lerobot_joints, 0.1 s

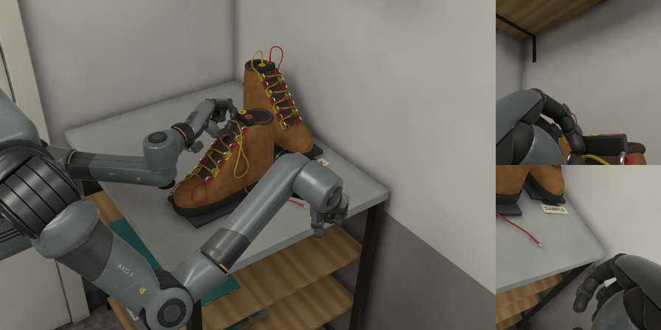R joints 22 20 6 97 33 -85 -19, 620 -306 105, 0 0 -100, 91 42 0, 6, tips 17 30 107, 25 62 109, 6 44 75, -13 40 67. L joints 21 18 -46 94 -63 -62 118, 645 45 201, 87 -14 -48, -48 -52 -71, 0, tips 18 -37 107, 25 -55 108, 6 -44 70, -13 -40 62. Torso joints 663. Base. Camera -100 -944 951, 51 64 -58, 78 -62 0
{"right_j1.pos": 21.8, "right_j2.pos": 19.8, "right_j3.pos": 5.8, "right_j4.pos": 97.3, "right_j5.pos": 32.8, "right_j6.pos": -84.7, "right_j7.pos": -18.6, "right_grip.pos": 6, "right_thumb_x.pos": 17.3, "right_thumb_y.pos": 30.3, "right_thumb_z.pos": 107.5, "right_index_x.pos": 25.3, "right_index_y.pos": 62.4, "right_index_z.pos": 109.1, "right_middle_x.pos": 5.6, "right_middle_y.pos": 43.7, "right_middle_z.pos": 75.0, "right_ring_x.pos": -13.1, "right_ring_y.pos": 40.4, "right_ring_z.pos": 66.6, "left_j1.pos": 21.2, "left_j2.pos": 18.5, "left_j3.pos": -45.8, "left_j4.pos": 93.8, "left_j5.pos": -62.5, "left_j6.pos": -62.1, "left_j7.pos": 117.6, "left_grip.pos": 0, "left_thumb_x.pos": 17.5, "left_thumb_y.pos": -36.6, "left_thumb_z.pos": 106.8, "left_index_x.pos": 24.6, "left_index_y.pos": -54.7, "left_index_z.pos": 108.0, "left_middle_x.pos": 5.6, "left_middle_y.pos": -43.8, "left_middle_z.pos": 70.3, "left_ring_x.pos": -13.2, "left_ring_y.pos": -40.2, "left_ring_z.pos": 61.8, "t1.pos": 662.6, "forward.pos": 0.0, "left.pos": 0.0, "turn_left.pos": 0.0}

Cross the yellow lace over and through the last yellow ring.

{"right_j1.pos": 21.8, "right_j2.pos": 19.8, "right_j3.pos": 5.8, "right_j4.pos": 97.3, "right_j5.pos": 32.8, "right_j6.pos": -84.7, "right_j7.pos": -18.6, "right_grip.pos": 6, "right_thumb_x.pos": 17.2, "right_thumb_y.pos": 30.4, "right_thumb_z.pos": 107.5, "right_index_x.pos": 25.4, "right_index_y.pos": 62.9, "right_index_z.pos": 108.5, "right_middle_x.pos": 5.6, "right_middle_y.pos": 43.7, "right_middle_z.pos": 75.1, "right_ring_x.pos": -13.3, "right_ring_y.pos": 40.4, "right_ring_z.pos": 66.7, "left_j1.pos": 21.3, "left_j2.pos": 18.5, "left_j3.pos": -45.8, "left_j4.pos": 93.8, "left_j5.pos": -62.5, "left_j6.pos": -62.0, "left_j7.pos": 117.6, "left_grip.pos": 0, "left_thumb_x.pos": 17.8, "left_thumb_y.pos": -34.4, "left_thumb_z.pos": 107.3, "left_index_x.pos": 25.7, "left_index_y.pos": -59.7, "left_index_z.pos": 109.0, "left_middle_x.pos": 5.6, "left_middle_y.pos": -43.8, "left_middle_z.pos": 75.3, "left_ring_x.pos": -13.2, "left_ring_y.pos": -40.2, "left_ring_z.pos": 66.8, "t1.pos": 662.6, "forward.pos": 0.0, "left.pos": 0.0, "turn_left.pos": 0.0}
